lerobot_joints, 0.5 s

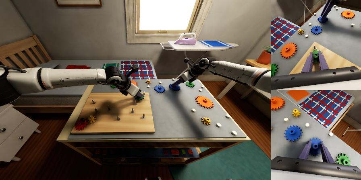R joints 87 51 -100 63 -77 52 -20, 660 -373 38, 42 22 -88, 46 -89 0, 40. L joints 93 19 -103 92 -104 45 27, 547 -74 79, 35 -47 -81, -80 -59 0, 22. Torso joints 317. Base. Camera 152 -9 490, 73 -8 -68, -10 -99 0
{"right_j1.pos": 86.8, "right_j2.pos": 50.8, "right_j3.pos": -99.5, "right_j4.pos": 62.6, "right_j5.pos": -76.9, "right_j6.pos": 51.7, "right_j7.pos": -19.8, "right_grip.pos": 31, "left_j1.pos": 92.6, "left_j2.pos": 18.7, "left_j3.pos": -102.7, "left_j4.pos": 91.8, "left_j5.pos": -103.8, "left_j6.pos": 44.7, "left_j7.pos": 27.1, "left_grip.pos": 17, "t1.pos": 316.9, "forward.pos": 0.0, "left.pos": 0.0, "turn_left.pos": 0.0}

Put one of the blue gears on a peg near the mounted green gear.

{"right_j1.pos": 86.9, "right_j2.pos": 50.8, "right_j3.pos": -99.5, "right_j4.pos": 62.7, "right_j5.pos": -76.9, "right_j6.pos": 51.7, "right_j7.pos": -19.8, "right_grip.pos": 0, "left_j1.pos": 90.3, "left_j2.pos": 18.9, "left_j3.pos": -103.0, "left_j4.pos": 90.0, "left_j5.pos": -102.2, "left_j6.pos": 42.6, "left_j7.pos": 21.1, "left_grip.pos": 0, "t1.pos": 316.9, "forward.pos": 0.0, "left.pos": 0.0, "turn_left.pos": 0.0}
